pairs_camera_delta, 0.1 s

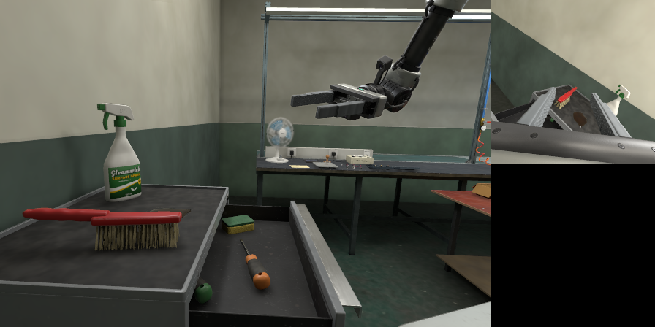R 135 -123 561, -88 20 -43, -47 -45 76, 73. Camera 313, 2 -99 -17

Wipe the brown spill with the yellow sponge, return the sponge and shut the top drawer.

position x=-24 y=+44 z=+39 rotation rx=+0.7 ry=+3.4 rz=-7.6
